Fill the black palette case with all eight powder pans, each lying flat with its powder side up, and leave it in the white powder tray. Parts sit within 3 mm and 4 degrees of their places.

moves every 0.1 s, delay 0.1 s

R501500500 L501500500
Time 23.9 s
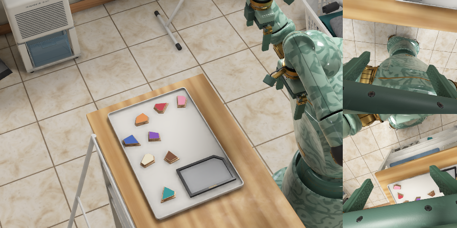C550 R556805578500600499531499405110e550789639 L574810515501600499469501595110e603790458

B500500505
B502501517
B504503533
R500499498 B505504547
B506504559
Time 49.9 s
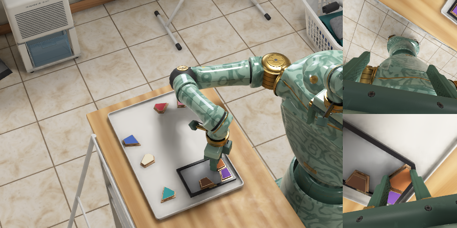C550 R523878509500600500537500593039e498846573 L597810486501600500434501576110e646790445

R500499501500500500510
R500499501500500500506
R501499500
R501494500
R500489502500500501511
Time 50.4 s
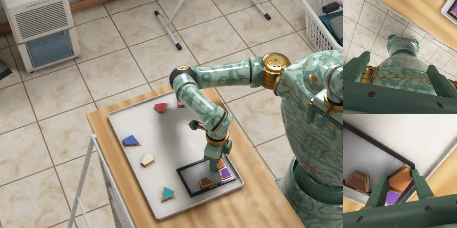C550 R523878509500600500537500593045e498846573 L597810486501600500434501576110e646790445

R497488508
R494489517500498500500
R487491532500496500500
R482492545500495500500
R478494554500494500500
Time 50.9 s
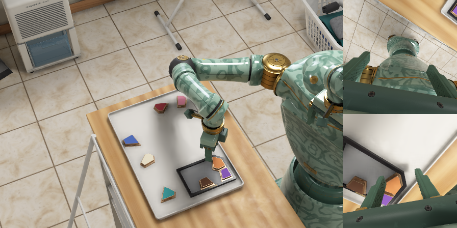C550 R518872520499600499533501594056e497842581 L597810486501600500434501576110e646790445

R477496558501493500500
R476498560501493500500
R476499560501493500500
R476500560501493500500
R476501559500493500500
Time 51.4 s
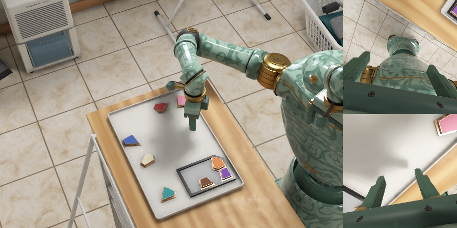C550 R505871551499600499521501598056e503842615 L597810486501600500434501576110e646790445

R477503557500494500500
R479505552501495500500
R485506538501496501500
R490507524501497501500
R495505512
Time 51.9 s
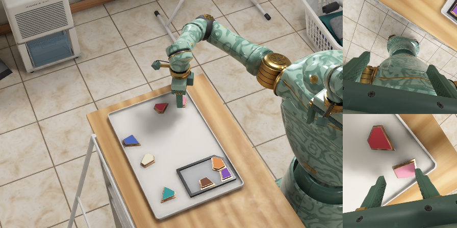C550 R494874576499600499511501599056e518847638 L597810486501600500434501576110e646790445

hold
hold
hold
R500505500
R500509500500500499500
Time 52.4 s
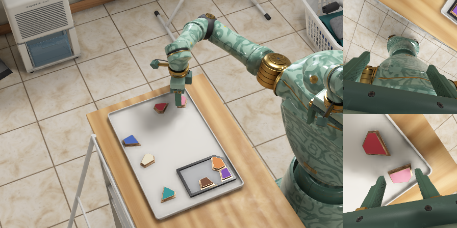C550 R493875578499600499510501599056e519847640 L597810486501600500434501576110e646790445

R500510501
R500508501
R501504500
R501501500500500500483
R500500500
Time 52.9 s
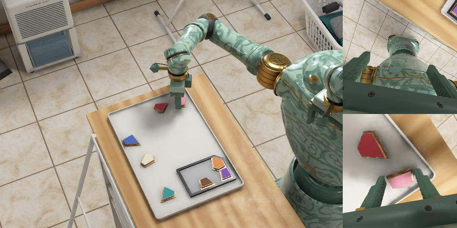C550 R493879578500600500510500599056e520848640 L597810486501600500434501576110e646790445

hold
hold
R500499500500500500495
R501493500
R501487499
R501485493500499500500
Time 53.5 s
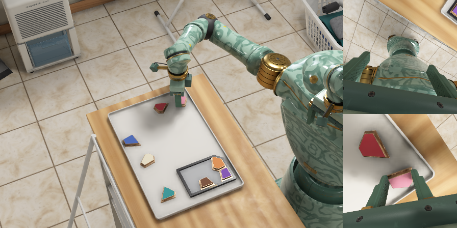C550 R493877578500600500510500599043e520848640 L597810486501600500434501576110e646790445

R502487483501498500500
R503489466501496500500
R504492451500494500500
R506494442499493500500
R506495438499493500500
